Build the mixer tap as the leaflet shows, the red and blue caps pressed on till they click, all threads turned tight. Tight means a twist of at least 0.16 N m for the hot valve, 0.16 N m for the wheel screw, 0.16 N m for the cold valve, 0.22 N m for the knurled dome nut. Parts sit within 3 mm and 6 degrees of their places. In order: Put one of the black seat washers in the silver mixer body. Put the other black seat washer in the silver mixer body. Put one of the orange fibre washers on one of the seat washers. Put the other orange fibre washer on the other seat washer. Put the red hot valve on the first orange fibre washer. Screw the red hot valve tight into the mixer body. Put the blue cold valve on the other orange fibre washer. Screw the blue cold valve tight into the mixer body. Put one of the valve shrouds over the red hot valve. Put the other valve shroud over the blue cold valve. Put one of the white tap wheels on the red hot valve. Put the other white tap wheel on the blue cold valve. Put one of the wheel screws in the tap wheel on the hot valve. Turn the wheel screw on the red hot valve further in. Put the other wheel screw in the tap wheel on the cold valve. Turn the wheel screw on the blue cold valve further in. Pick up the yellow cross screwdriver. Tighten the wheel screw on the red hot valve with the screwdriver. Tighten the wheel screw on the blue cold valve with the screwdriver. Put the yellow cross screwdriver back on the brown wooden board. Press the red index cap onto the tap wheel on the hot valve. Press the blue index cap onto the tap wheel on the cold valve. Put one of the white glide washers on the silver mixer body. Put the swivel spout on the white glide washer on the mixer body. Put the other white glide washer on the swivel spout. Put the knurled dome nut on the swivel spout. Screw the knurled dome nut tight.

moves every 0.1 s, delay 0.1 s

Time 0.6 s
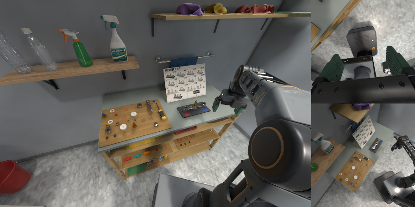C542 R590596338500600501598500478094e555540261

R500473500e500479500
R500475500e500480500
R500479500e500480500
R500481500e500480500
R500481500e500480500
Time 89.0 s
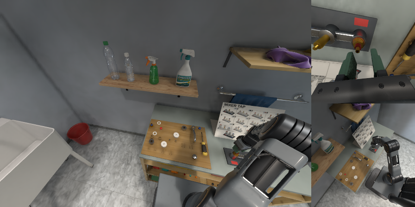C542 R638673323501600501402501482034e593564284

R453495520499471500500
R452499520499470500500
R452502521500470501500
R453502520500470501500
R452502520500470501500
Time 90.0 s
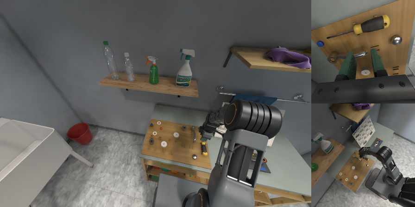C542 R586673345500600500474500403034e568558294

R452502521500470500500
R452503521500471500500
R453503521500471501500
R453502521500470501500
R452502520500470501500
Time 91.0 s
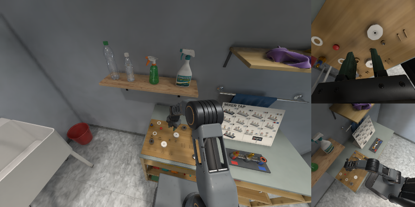C542 R533675369501600500577500437034e542567307

R452503520500471501500
R453503520500471501500
R452503521500470500500
R454504520500471500500
R456507519500472501500
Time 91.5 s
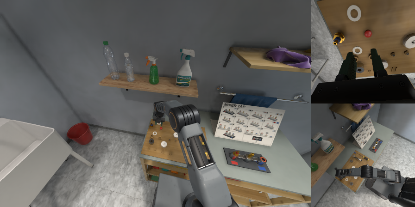C542 R507677380501600500599499488034e529579312

R464510516501477501500
R477512510501483501500
R489510505500490500500
R496505502500496500500
hold
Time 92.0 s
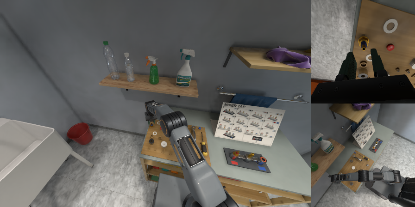C542 R493682386501600500598500521034e521593316

hold
hold
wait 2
R501500501
hold
hold
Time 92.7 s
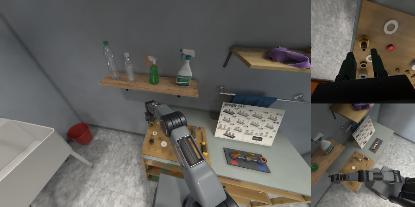C542 R493682386500600500598500521034e521593316

hold
R501509502500503500500
R501517504500505500500
R501521503500504500500
R500521501
R500520500
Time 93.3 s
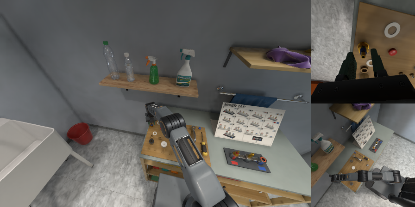C542 R493687387500600500599500517034e521598317

R500518500
R500512500
R500506500
hold
R500500500
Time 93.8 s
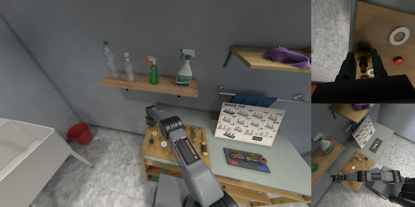C542 R493696387500600500599500516034e520604319

R500500500501500501479
hold
R500500500500500500500
R500501500
hold
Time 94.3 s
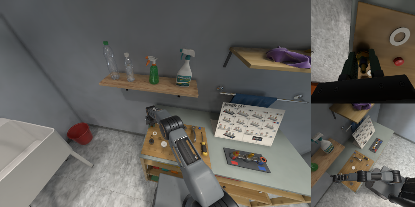C542 R493696387500600501599500516024e520604319

hold
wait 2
R501490499
R505479498500498500500
R517474494500494500500
R531477488499491500500
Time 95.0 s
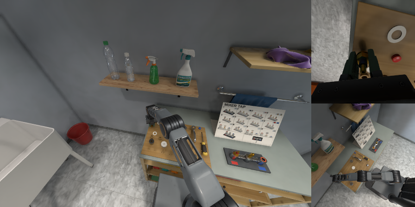C542 R494692387500600501598500517023e521600318

R541482484500489500500
R546487482500489500500
R549491481499489500500
R549493481499488499500
R549494481500488499500
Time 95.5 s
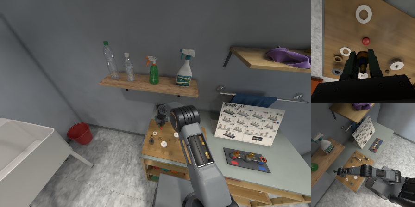C542 R516683379499600500593501536023e532580314

R549494482500488500500
R549494482500488500500
R549495481500488500500
R549495481500488499500
R549494481500489499500
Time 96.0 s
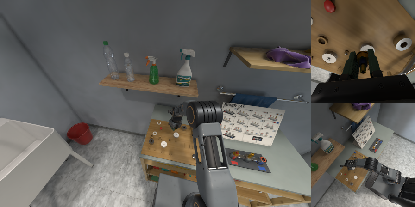C542 R540680369499600501584500555023e546569309

R548494482500489500500
R548494482499488500500
R549495482499488499500
R549494482500488499500
R549494481500488500500
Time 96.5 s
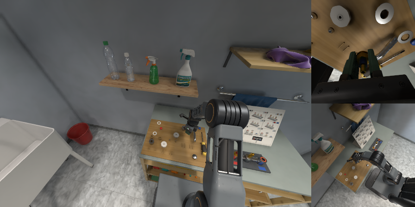C542 R567677359500600500569500572023e559563303

R549494481500489500500
R548495481500489500500
R548495482500488499500
R549495482500488499500
R549494482500488500500
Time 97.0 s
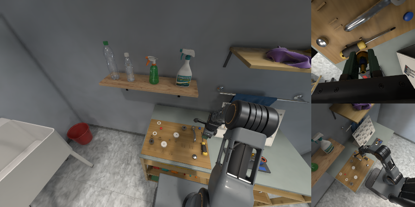C542 R596674347500600501550500587023e572561296

R549494482500488500500
R548495482500489499500
R548495482500489499500
R549494482500488500500
R549494482500488500500
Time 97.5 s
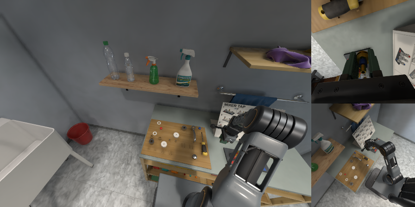C542 R623671337500600501529499596023e584562290

R549495482500488499500
R548495481500488499500
R548495481500488500500
R548495482500489500500
R549495482500489499500
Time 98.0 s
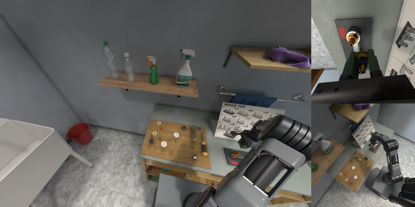C542 R650668326500600501506499600023e597567284

R549497482500488499500
R548500482500488500500
R546504483500489500500
R542509484500490499500
R529514489500492499500
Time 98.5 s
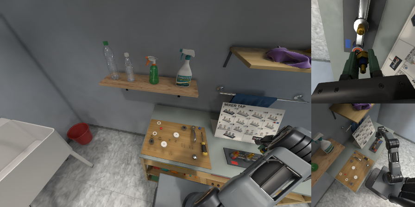C542 R676668316499600501485499599023e609580280

R515515494500495499500
R505510499500497499500
R501503500500499500500
hold
hold
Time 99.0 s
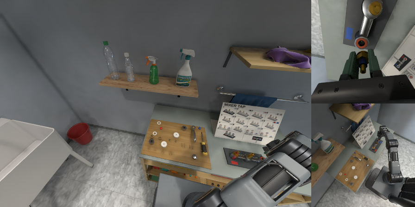C542 R684674313500600500476500597023e615589279

hold
hold
R499508499
R499516498
R499519497
R499516498
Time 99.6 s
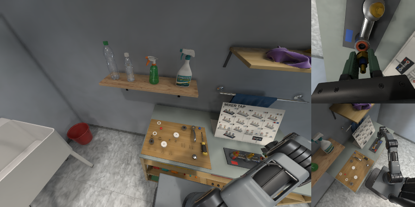C542 R684678312500600500476500597023e615591279

R499513499
R500510500
R500509500
R500507500
R500503500
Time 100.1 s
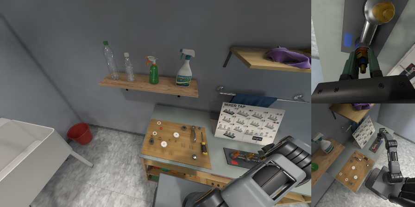C542 R684685312500600500476500597023e616595280

hold
hold
R500500500500522500500
R500501500500544500500
R501501500500551500500
R501501500500551500500
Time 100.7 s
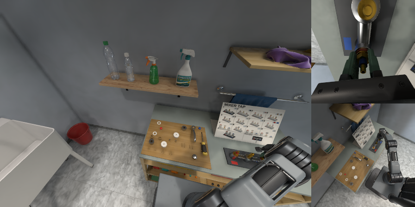C542 R684685312500600500508500600023e617595280

R501501500500552500500
R501501500500552500500
R501501500499551500500
R501501500499552500500
R501501500500552500500
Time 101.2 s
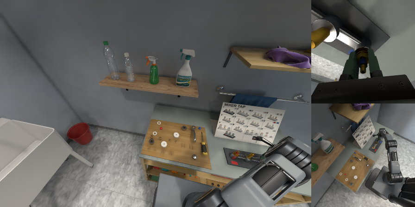C542 R684685312500600501587499549023e617595280

R501501500500551500500
R501501500499551500500
R501500500499552500500
R501500499500552501500
R501500499500551501500
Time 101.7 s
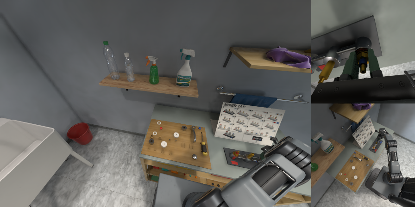C542 R684685312501600501594500465023e617595280

R501500499500551501500
R500500499500552501500
R500500499500552501500
R500500499500552501500
R500500499500552501500
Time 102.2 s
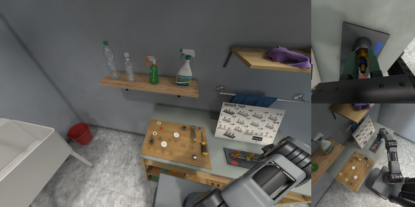C542 R684685312501600500513500401023e617595279

R500500499500551501500
R500500500500551501500
R500500500500551501500
R500500500500552501500
R500500500500552501500
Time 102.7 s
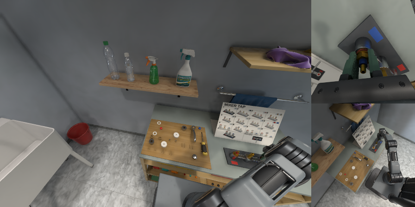C542 R684685312501600500426501433023e617595280

R500500500500551500500
R500500500501551500500
R500500500501552500500
R500500500500552500500
R500500500500552500500
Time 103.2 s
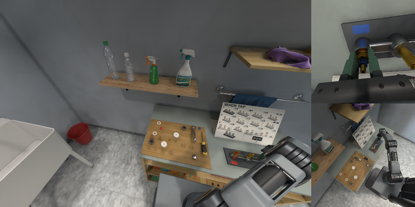C542 R684685312501600500403501525023e617595280

R500501500500548500511
R500501500500530500500
hold
hold
R500500500500496500500
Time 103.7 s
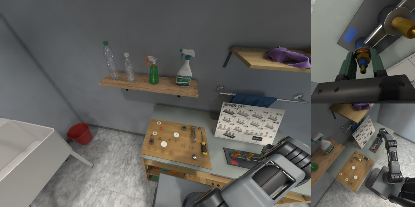C542 R684686312500600500439500579034e617595280

R500500500500478500500
R500500500500458500500
R500499500500449500500
R500499500500447500500
R500500500500447500500
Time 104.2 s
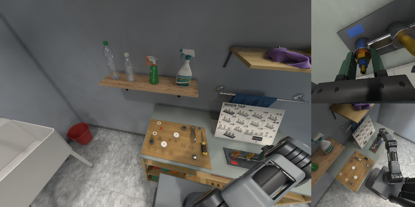C542 R684685312501600500407501538034e617595280

R500500500501447500500
R500500500500447500500
R500500500500448500500
R500500501500448500500
R500500500500448500500
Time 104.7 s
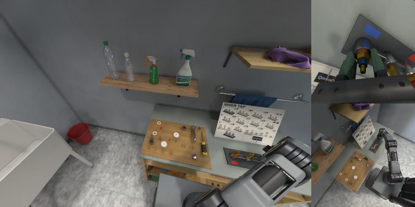C542 R684685312501600500418501442034e617595280

R500500500500447500500
R500500500500447500500
R500500500500447500500
R500500500500447500500
R500500500500448500500
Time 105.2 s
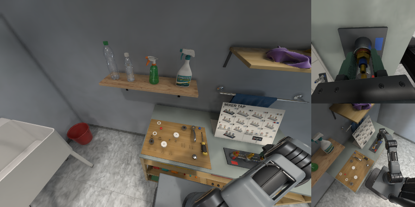C542 R684686312501600500504500400034e617595280

R500500500500448500500
R500500500500447500500
R500500500500447500500
R500500500500448500500
R500500500500447500500
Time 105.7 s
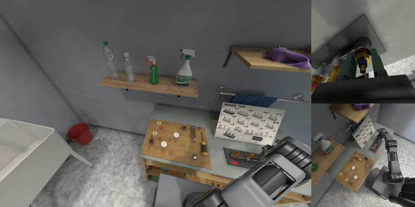C542 R684686312501600501586500449034e617595280

R500500500500447500500
R500500500500448500500
R500500500500448500500
R500500500500447500500
R500500500500447500500
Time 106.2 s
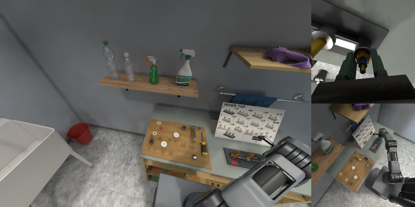C542 R684686312500600500589500545034e617596280

R500499500500451500479
R500499500500467500500
R500500500500484500500
hold
hold
